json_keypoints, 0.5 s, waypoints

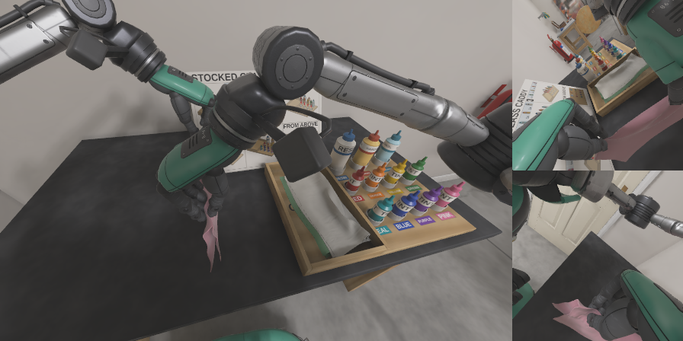R 337 39 173, 1 1 -100, -8 100 1, 0, tips 15 35 124, 20 49 125, 4 47 125, -13 47 122, -28 49 110. L 510 47 196, 0 0 -100, -8 100 0, 0, tips 15 -39 126, 23 -52 126, 4 -51 126, -12 -47 122, -28 -49 109. Base. Head -9 31. Camera 182 -14 401, 71 -13 -69, -15 -99 3
{"right": {"points": [335.2, 37.9, 292.5, 337.5, 28.8, 172.5, 335.9, 48.8, 172.6], "thumb": [15.3, 34.5, 124.3], "index": [20.3, 48.9, 125.1], "middle": [3.9, 46.5, 125.3], "ring": [-12.6, 46.6, 121.9], "little": [-27.8, 49.4, 109.6]}, "left": {"points": [509.5, 47.7, 315.6, 509.2, 57.4, 195.6, 510.9, 37.5, 195.6], "thumb": [15.1, -38.9, 126.0], "index": [22.7, -51.9, 126.1], "middle": [4.0, -51.1, 126.2], "ring": [-12.4, -46.8, 121.8], "little": [-27.7, -49.1, 109.2]}, "base": [0.0, 0.0, 0.000], "head": [-0.152, 0.549]}

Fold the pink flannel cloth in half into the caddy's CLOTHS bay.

{"right": {"points": [336.8, -50.4, 301.3, 338.5, -60.2, 181.3, 336.9, -40.2, 181.3], "thumb": [16.4, 52.3, 118.1], "index": [19.7, 39.6, 121.6], "middle": [4.0, 42.6, 123.4], "little": [-27.7, 49.8, 109.6]}, "left": {"points": [509.4, -40.4, 323.7, 509.3, -30.9, 203.7, 510.9, -50.9, 203.8], "thumb": [17.3, -63.1, 117.2], "index": [20.4, -40.0, 121.7], "middle": [4.6, -44.1, 122.5], "ring": [-12.4, -47.4, 121.7], "little": [-28.0, -48.5, 109.3]}, "base": [0.1, 0.0, 0.000]}
